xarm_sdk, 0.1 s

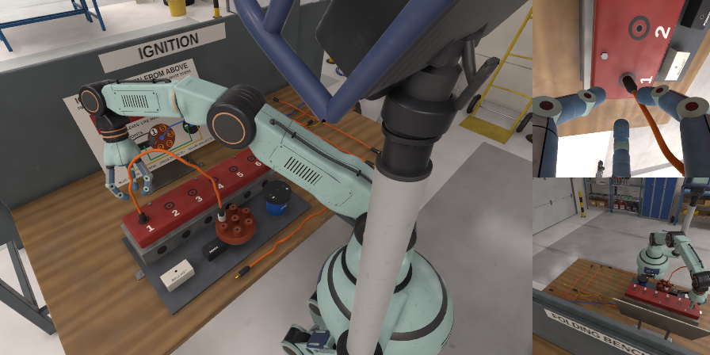R 561 241 1033, -26 18 -95, -81 49 31, 37, tips 0 -27 147, 23 13 147, -22 13 146. Base. Camera -58 472 1621, 43 -58 -69, -80 -60 1
arm.set_servo_cartesian([560.7, 241.0, 1032.7, 161.8, 0.9, -121.6])
arm.set_gripper_position(220)
arm.move_thumb(0.0, -26.8, 146.6)
arm.move_index(22.6, 13.3, 146.8)
arm.move_middle(-22.5, 13.2, 146.3)
base.move(0.0, 0.0, 0.0)

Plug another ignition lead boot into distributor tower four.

arm.set_servo_cartesian([576.0, 212.3, 1052.7, 162.2, -0.9, -126.1])
arm.set_gripper_position(259)
arm.move_thumb(0.0, -29.8, 146.6)
arm.move_index(26.0, 14.4, 146.8)
arm.move_middle(-25.4, 14.3, 146.4)
base.move(0.0, 0.1, 0.0)
